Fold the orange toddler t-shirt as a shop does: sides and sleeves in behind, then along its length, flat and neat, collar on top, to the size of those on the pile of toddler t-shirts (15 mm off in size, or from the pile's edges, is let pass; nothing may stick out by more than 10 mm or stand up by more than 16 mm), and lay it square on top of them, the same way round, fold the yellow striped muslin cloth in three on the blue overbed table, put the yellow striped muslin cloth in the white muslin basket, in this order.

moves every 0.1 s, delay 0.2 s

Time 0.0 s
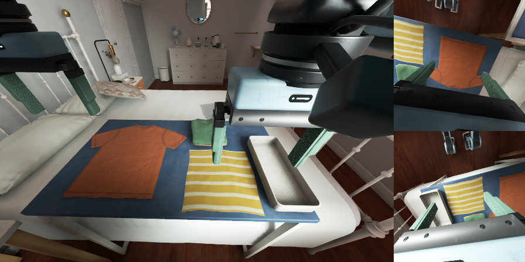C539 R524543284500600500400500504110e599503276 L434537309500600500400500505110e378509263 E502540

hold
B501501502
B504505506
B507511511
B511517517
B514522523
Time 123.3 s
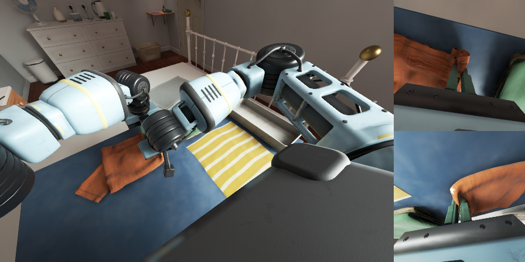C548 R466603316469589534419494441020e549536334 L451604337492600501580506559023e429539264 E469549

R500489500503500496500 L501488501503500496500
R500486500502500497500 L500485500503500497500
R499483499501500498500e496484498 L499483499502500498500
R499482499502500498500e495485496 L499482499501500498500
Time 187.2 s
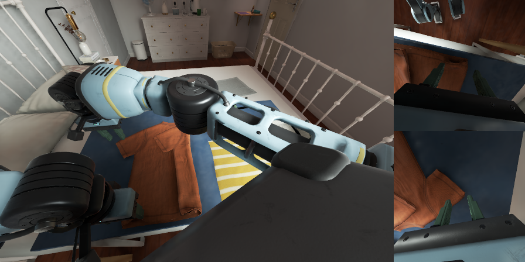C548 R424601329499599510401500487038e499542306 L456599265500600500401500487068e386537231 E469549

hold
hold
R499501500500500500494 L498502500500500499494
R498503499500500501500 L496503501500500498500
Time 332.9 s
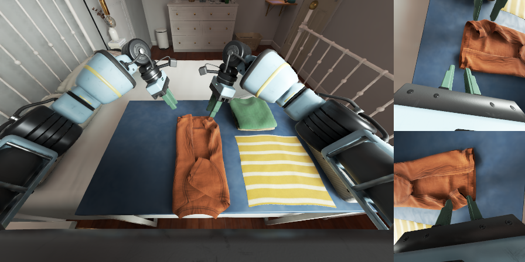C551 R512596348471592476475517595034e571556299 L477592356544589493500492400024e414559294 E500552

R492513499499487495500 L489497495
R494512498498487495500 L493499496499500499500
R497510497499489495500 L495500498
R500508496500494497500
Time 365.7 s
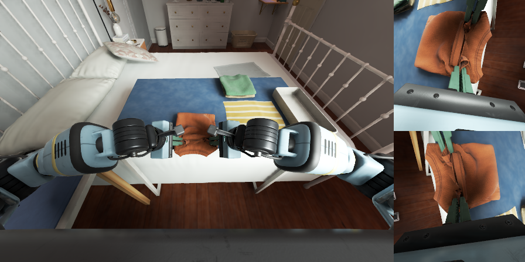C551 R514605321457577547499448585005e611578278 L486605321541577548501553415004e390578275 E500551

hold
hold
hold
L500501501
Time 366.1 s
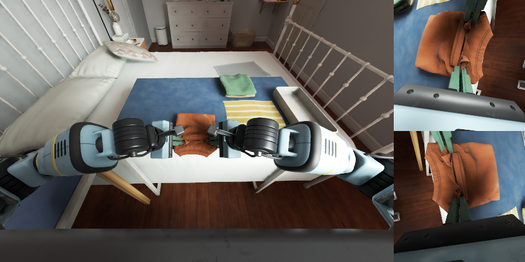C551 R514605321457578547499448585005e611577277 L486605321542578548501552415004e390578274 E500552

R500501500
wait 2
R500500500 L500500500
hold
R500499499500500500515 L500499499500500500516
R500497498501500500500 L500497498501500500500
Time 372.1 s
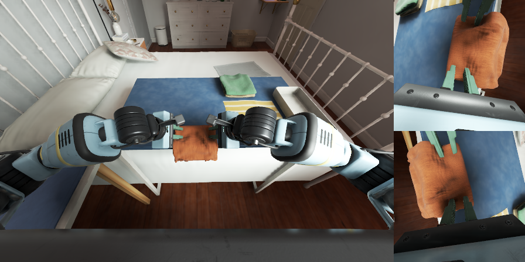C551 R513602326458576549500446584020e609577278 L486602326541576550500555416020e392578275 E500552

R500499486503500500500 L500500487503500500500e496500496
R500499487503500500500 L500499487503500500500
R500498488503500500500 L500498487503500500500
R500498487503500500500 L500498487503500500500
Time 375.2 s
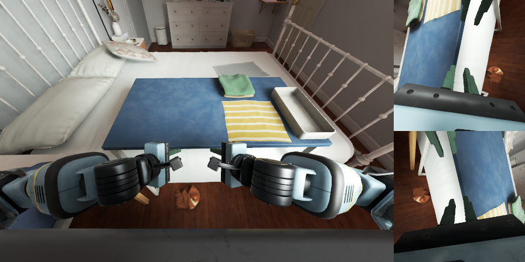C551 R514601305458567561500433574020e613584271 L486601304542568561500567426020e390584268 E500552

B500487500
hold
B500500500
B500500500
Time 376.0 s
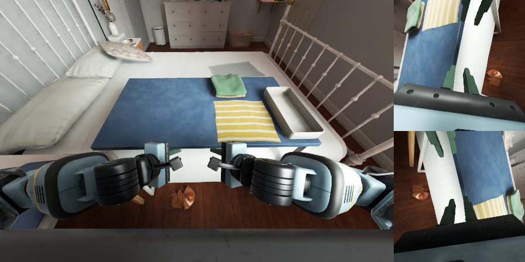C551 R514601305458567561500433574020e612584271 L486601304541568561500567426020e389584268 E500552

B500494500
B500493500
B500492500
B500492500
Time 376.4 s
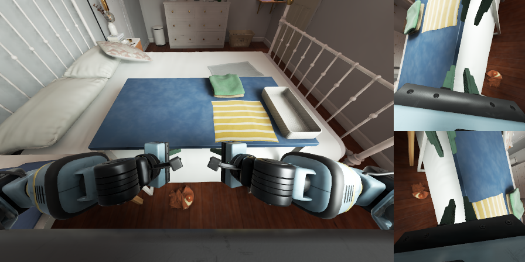C551 R513601305458567561500433574020e612584271 L486601304541568561500567426020e389584268 E500552

B500492500
B500491500
B500490500
B500490500
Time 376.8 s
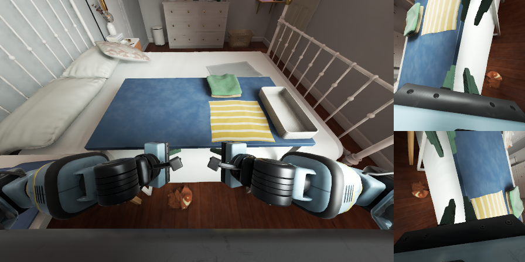C551 R514601305458567561500433574020e612584271 L486601304541568561500567426020e389584268 E500552

B500490500
B500489500
B500489500
B500489500
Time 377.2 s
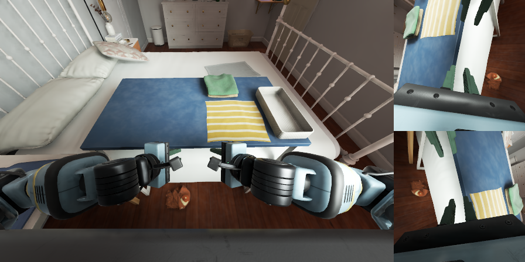C551 R514601305458567561500433574020e612584271 L486601304541568561500567426020e390584268 E500552

B500489500
B500490500
B500490500
B500490500
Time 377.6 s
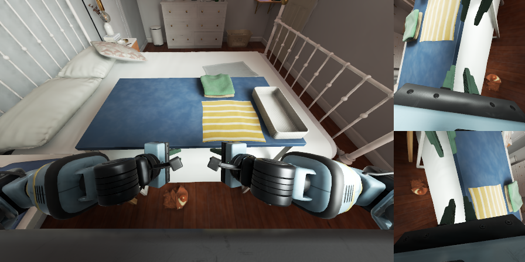C551 R514601305458567561500433574020e612584271 L486601304541568561500567426020e389584268 E500552

B500490501
B500491500
B500491500
B500492500
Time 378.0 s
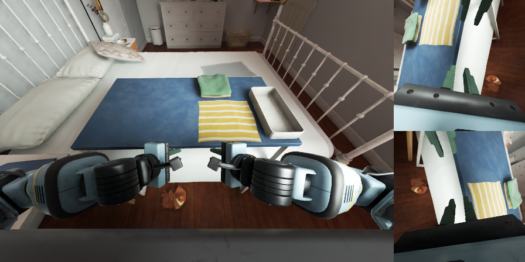C551 R513601305458567561500433574020e612584271 L486601304541568561500567426020e389584268 E500552

B500492500
B500493500
B500494500
B500495500
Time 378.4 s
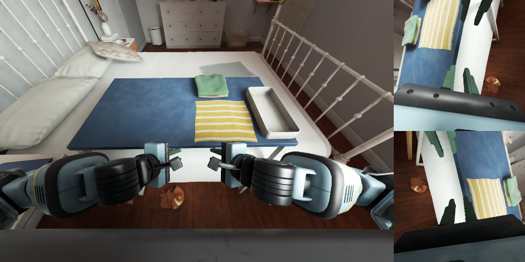C551 R514601305458567561500433574020e612584271 L486601304541568561500567426020e389584268 E500552

B500495500
B500496500
B500497500
hold
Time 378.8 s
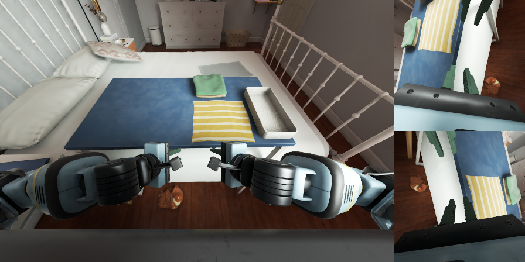C551 R514601305458567561500433574020e612584271 L486601304541568561500567426020e389584268 E500552

hold
hold
hold
hold
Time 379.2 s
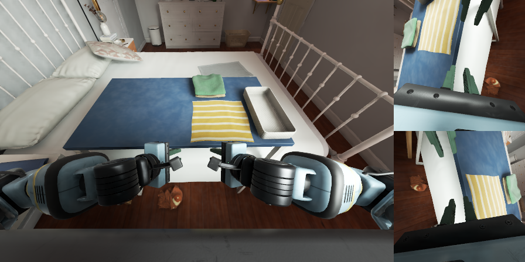C551 R514601305458567561500433574020e611584271 L486601304541568561500567426020e389584268 E500552

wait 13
R503502500499499498500 L496503499498502503530
R507505499497498496500 L491506498496503506500
R510507499496497495500 L487508498495504507500
R511507499496497494500 L486510497495505508500
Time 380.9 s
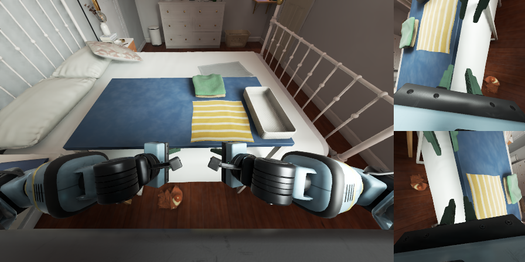C551 R515603304459570559496435576020e612583271 L484603304540571558496565424043e388582269 E500552

R512508498495497493500 L484511496494506510500
R514510497494496493500 L483513496493507511500
R516512497494496492500 L481515496492508511500
R516512497493496491500 L481517496492508512500
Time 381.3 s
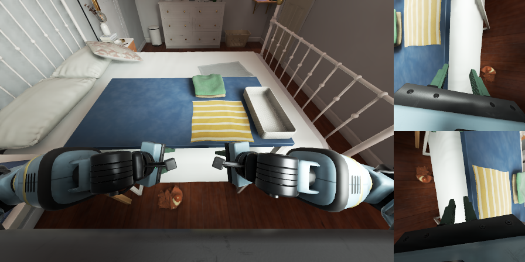C551 R520606304463578551486441580020e616579271 L478608303534581548480556420050e384578268 E500552

R517514496493495491500 L480520495492509513500
R518516495493495490500 L479522495494510512500
R519517495494495490500 L478524495496512511500
R520518494495495491500 L477527494497513510500
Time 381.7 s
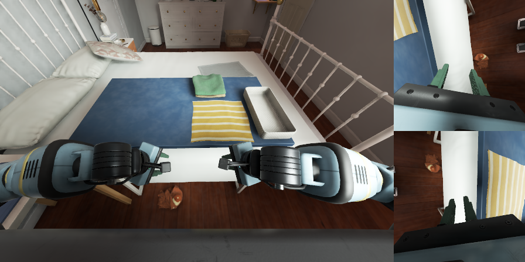C551 R528612302471587541473452583020e619576270 L469616301524591535460542419050e380574267 E500552

R522520493496495492500 L477529494498514509500
R524522492497495493500 L477530494499514509500e490496489
R524523491498495493500 L477532494499514510500e492497491
R524524490498495493500 L477534494498515510500
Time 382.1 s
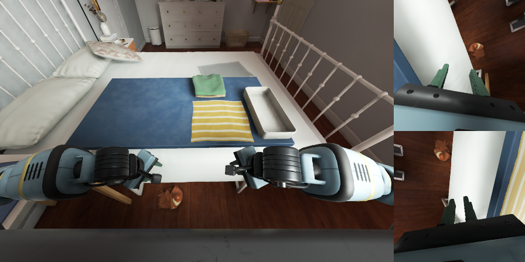C551 R537621299480592534461461583020e624575265 L459629298517595528438532428050e376573262 E500552

R524525489498494493500 L478536494498515510500
R524527489498494493500 L477537494498515510500
R523528489498495493500 L478537494498515510500
R521528489499495493500e507498490 L478536495499514508500
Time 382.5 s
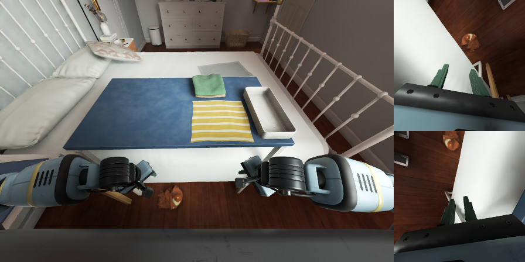C551 R548632295487595530450468581020e629574258 L449644295508597523420520444050e374574258 E500552

R518528489499495493500e505500492 L480536495499513506500
R515527490499495494500 L480536496499512504500
R514528490499496496500 L481537496499511503500
R513529490499496497500 L481536496499511503500
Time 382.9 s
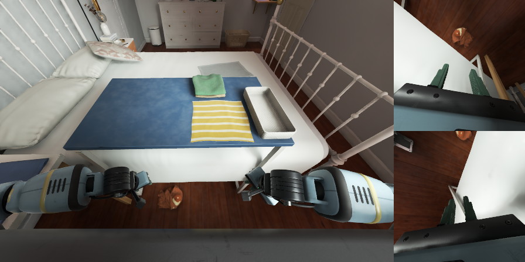C551 R556644290494596527442474577020e631575254 L440661293503598520408511461050e373576255 E500552

R512529491499496497500 L482535496499511503500
R510528492500496497500 L484533496499511503500e503505500
R509527491500496497500 L485532496500510502500e504506501
R508526491500496498500 L486530497500509502500
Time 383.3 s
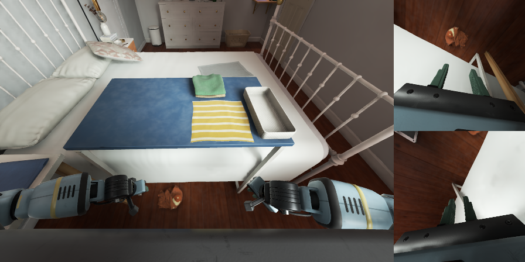C551 R561657286497596526436478574020e632577250 L432676291501598519403506477050e374579254 E500552

R506524493500497498500 L487529497499508502500
R505523493500497498500 L488527498499507502500
R505521494500497498500 L489524498500507502500
R505520494 L490522498500507502500
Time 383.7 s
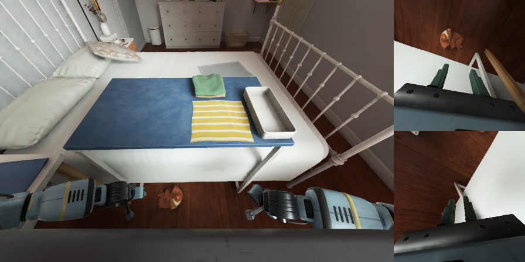C551 R564668283499597526431480570020e631581248 L427689290501598518401503490050e376582254 E500552

R503517496500498499500 L492519499500505502500
R502514496500498499500 L494516499500504502500
R501508498500499499500 L496509499
L499503499499501500500
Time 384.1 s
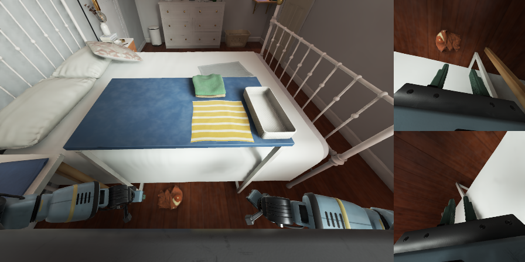C551 R565675281500597526429481568020e630584247 L423698289500598518400500498050e379586254 E500552

hold
hold
R500500500500503501500
R500500500499506501500
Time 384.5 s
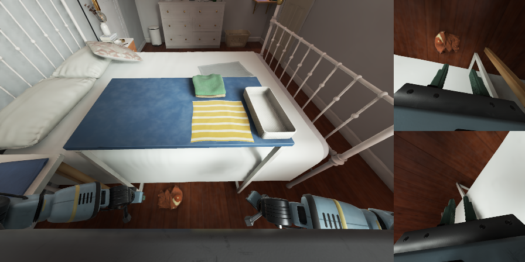C551 R566676280500597526429482568020e629584247 L423698289500599517400500499050e379586254 E500552

R501500500499507501500
R500500500500508501500
R500500500500510501500
R500499500499510502500e499500502
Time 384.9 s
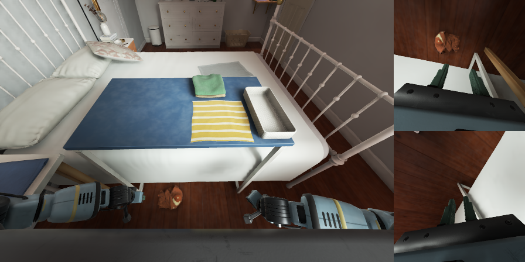C551 R566676280501597525436481575020e629585247 L423698289500599517400500499050e379586254 E500552

R500499500499511502500
R500500500499512502500
R499501500499513502500
R500500500499514502500
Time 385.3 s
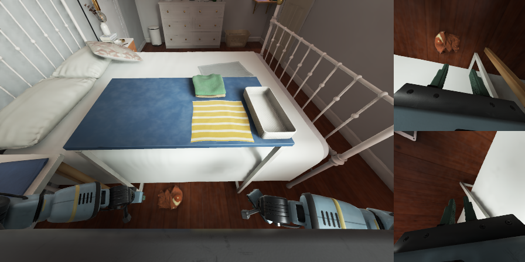C551 R566676280502597523450481585020e629585247 L423698289500599517400500499050e379586254 E500552

R500500500499515503500
R500500499499515503500
R500500500499516502500
R500500500499516502500
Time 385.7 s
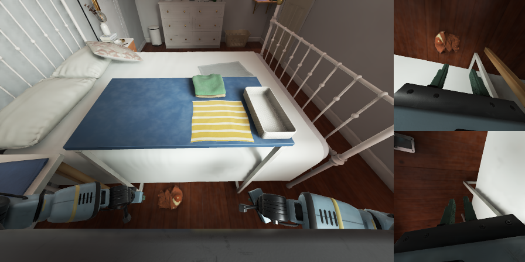C551 R566676280504598521471481594020e628587246 L423698289500599517400500499050e379586254 E500552

R500500500499517503500
R501500500498517503500
R501500500498517503500
R500500500499518503500
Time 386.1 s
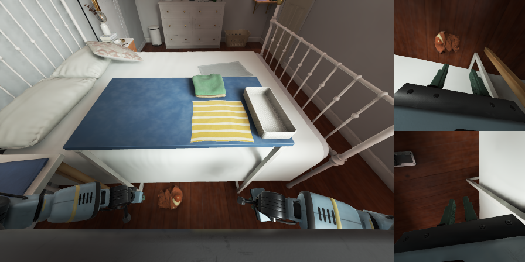C551 R566676280505598517496483598020e627588245 L423698289500599517400500499050e379586254 E500552

R500500500499518503500
R500500500499518503500
R500500500499517503500e499501500
R499500499499517502500
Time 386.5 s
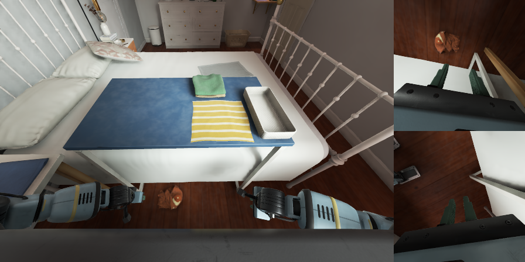C551 R566676281505599514524485596020e627590243 L423698289500599517400500499050e379586254 E500552

R500500500498517502500
R500500500498516503500
R501500500499516503500
R500500500499516502500
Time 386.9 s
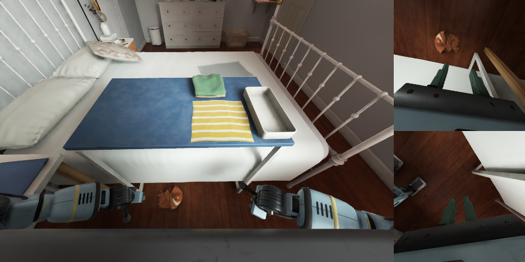C551 R566676280504599510548489587020e627591243 L423698289500599517400500499050e379586254 E500552

R500500500499515502500
R500500500499514502500
R501500499499513502500
R500500500499512502500
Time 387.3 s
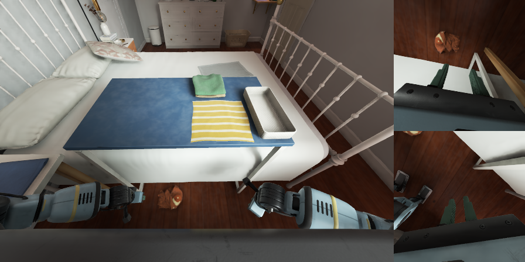C551 R566676280503600508567492574020e626592241 L423698289500599517400500499050e379586254 E500552

R500500500499512502500
R500500500500511502500
R500500500500509502500
R500500500499508501500
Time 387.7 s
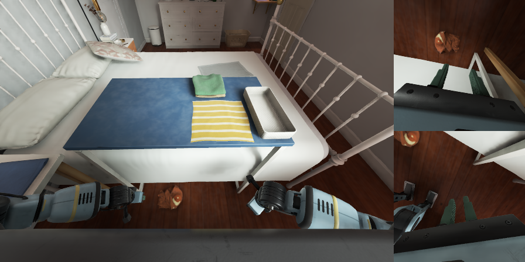C551 R566676280501600506579495561020e626592240 L423698289500599517400500499050e379586254 E500552

R500500500499508501500
R500500500500507501500
R500500500
hold
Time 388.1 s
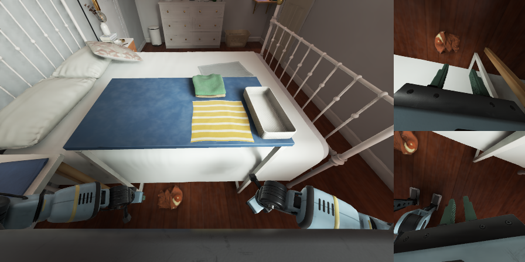C551 R566676280500600505586497551020e626593239 L423698289500599517400500499050e379586254 E500552

hold
L501509499
L502518498
L503526496
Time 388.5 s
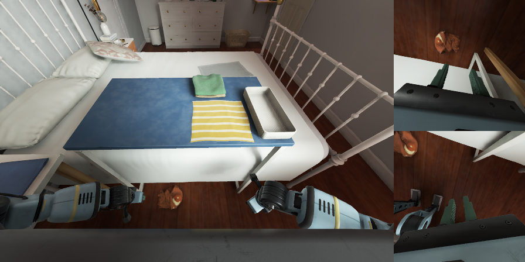C551 R566676280500600505586497550020e626593239 L423700289500599517400500499050e380587254 E500552

L503531496501500500500
L503534495
L503533495
L503528496
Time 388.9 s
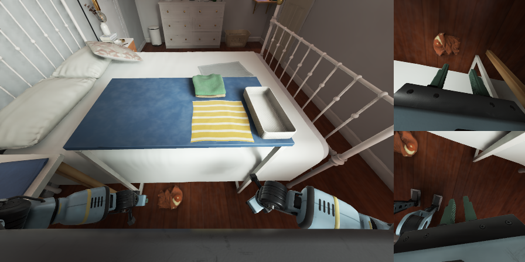C551 R566676280500600505586497550020e626593239 L424713287500598517400500499050e387595254 E500552

L502521497
L501511498
hold
L500500500
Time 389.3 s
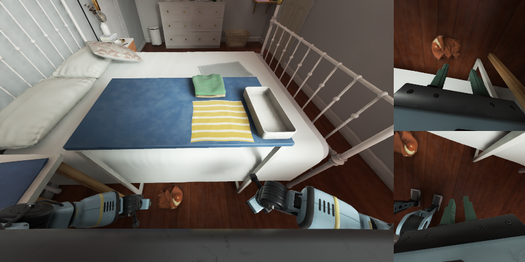C551 R566676280500600505586497550020e626593239 L425722286500598518400500499050e394601253 E500552

hold
R500501500 L500501500
R500505499499500500500e500505499 L500505499e500504500
R500511498e499514495 L500511498e499512498
R500518498e498523491 L500518498e498519496
R500523499e496528491 L500523498499500500500e500524495
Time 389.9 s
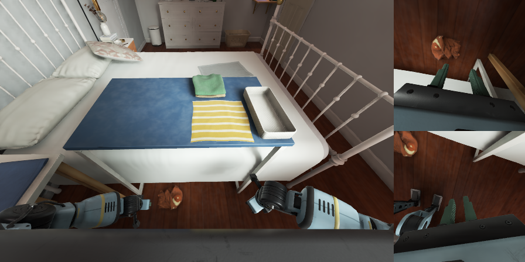C551 R566676280500600505586498550020e626594238 L425723285500598517400500499050e394602253 E500551

R500526500e496528492 L500526499e503526496
R500525500e496526494 L500525500e503525497
R500522500e498524495 L500522500e500522498
R500520500500500500500e499523496 L500520500e498521498
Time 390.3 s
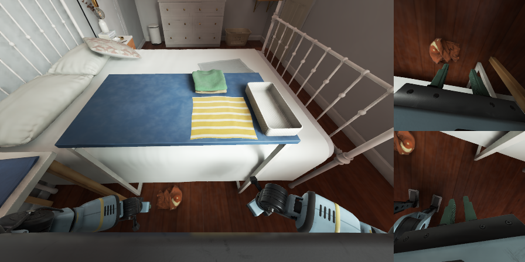C551 R566678277500600504586498551020e624598232 L425724282500599517400500499050e395605249 E500552

R500520500e499523496 L500520501e498521498
R500521500e498523496 L500521501e499522498
R500520501e499523497 L500519501e498521499
R500520501e499523497 L500519501e497521499
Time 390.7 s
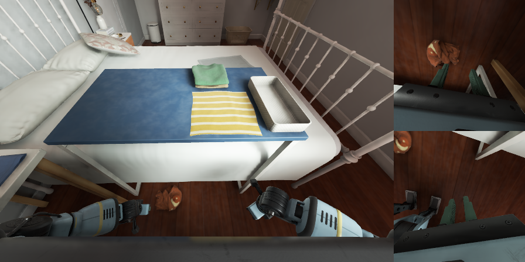C551 R566678275500600504586498551020e624599228 L425724280500599517400500499050e394605245 E500552

R500518501e499523496 L499518502e496521498
R500513500e501521496 L499513502501500500500e492518497
R500505501e500513496 L500505502e493510497
Re499505497
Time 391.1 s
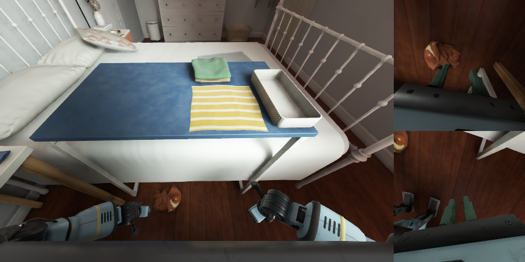C551 R566677272500600504586498550020e623599224 L425723277500599517400500499050e392604242 E500552

hold
hold
hold
hold
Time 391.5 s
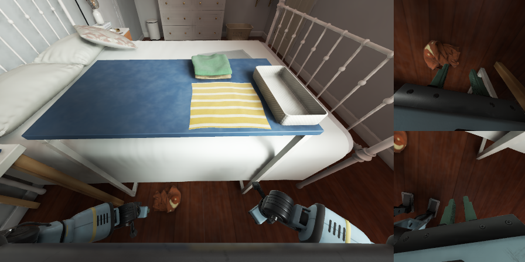C551 R566675272500600505586498550020e623598222 L425721277500598518400500499050e392603241 E500552

R500503500 L500504499
R500509499e499510497 L500509498e500510498
R500516499e499519496 L500516498e497518498
R500522499e499524497 L500522498499500500500e497523499
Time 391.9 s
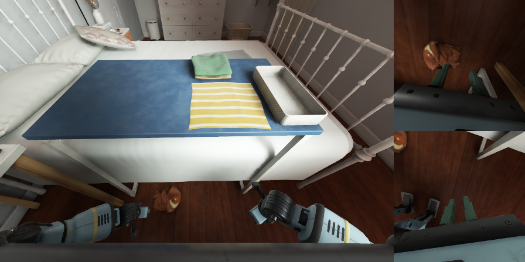C551 R566676271500600505586498551020e623599221 L425722276500598518400500499050e392603240 E500551

R500526499e498525498 L499526500e501525500
R500525499e498524498 L500525500e501525500
R501522500e500523499 L500522500e498523500
R500522501e500523500 L500522500e497523500
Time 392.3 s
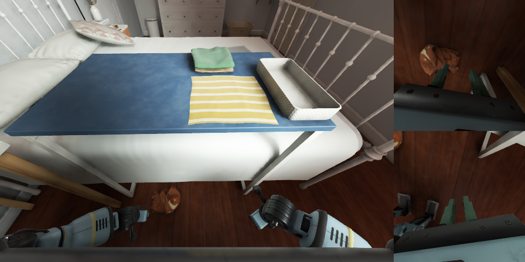C551 R566676267500600504586498550020e622599217 L425722272500599517400500499050e392604236 E500552

R500522500e500523500 L500522500e497523500
R500519500e501522500 L501519501e495522500
R501520500e501522501 L500520501e496522500
R500521500e500523501 L500521500e496522501
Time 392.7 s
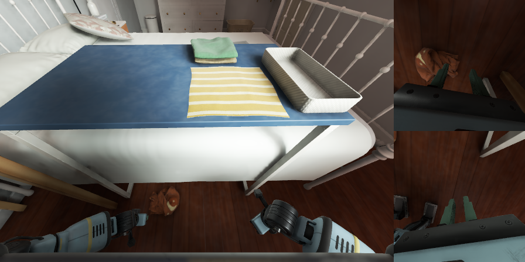C551 R566674263500600505586498550020e622598213 L426721268500599517400500499050e391603232 E500552

R500521501e500523500 L500520500e496522500
R500520501e500522500 L500519502e496522500
R500519500e500522500 L500519501e497522499
R500518500e501521500 L500518501e497523494
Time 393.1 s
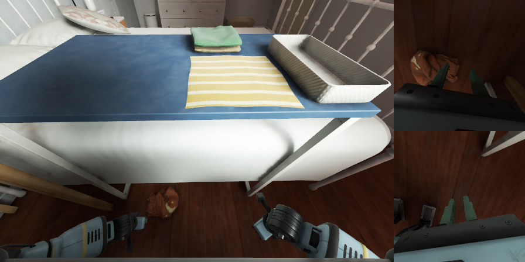C551 R566673260500600505586498550020e622597209 L425719265500599517400500499050e389602229 E500552

R500516501e501520500 L501516500e499527479
R500511501e501518499 L500512500e501526473
Re500510498 L499506500e501515481
R500501500 Le501504493
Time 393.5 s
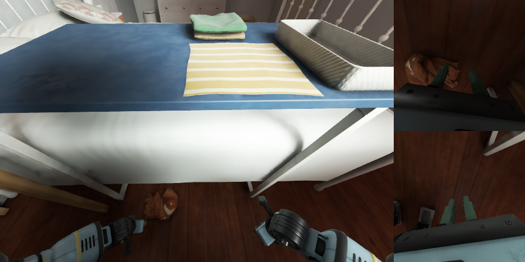C551 R566669257500600505586498550020e623596205 L426715262500599517400500499050e389603218 E500552

hold
hold
hold
hold
